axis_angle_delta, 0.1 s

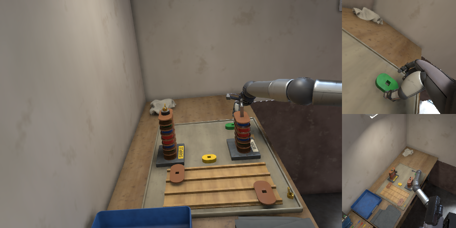R 354 -735 62, 28 -9 -96, -30 -95 0, 40, tips 13 4 105, 13 75 106, 5 37 62, -8 34 55. Base. Camera 838 439 622, -15 -91 -38, -97 20 -11

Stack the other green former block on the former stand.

position: 0.0 -0.1 -1.5; gripper: 3.6; thumb: 0.0 0.2 0.0; index: 0.0 -0.2 0.0; middle: 0.0 0.0 -0.1; ring: 0.0 0.0 0.0
